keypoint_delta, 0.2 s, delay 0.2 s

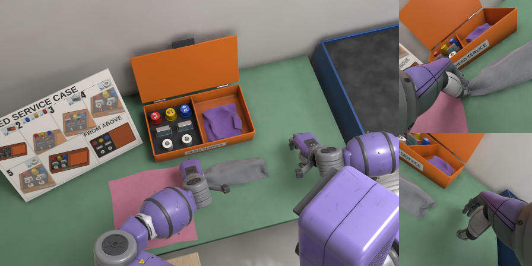R 282 1240 480, 0 100 0, -25 0 97, 46, tips 15 16 124, 23 77 126, 6 77 125, -10 40 66. L -45 1282 420, 0 100 0, 24 0 -97, 0, tips 14 -39 125, 22 -49 125, 5 -45 124, -12 -47 122. Base. Camera 1300, -2 91 41, 100 3 0

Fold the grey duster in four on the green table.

R500500500t500500500i500500500m500500500r500500500 L500485500t502482493i498511495m500502499r500500500 B500500500
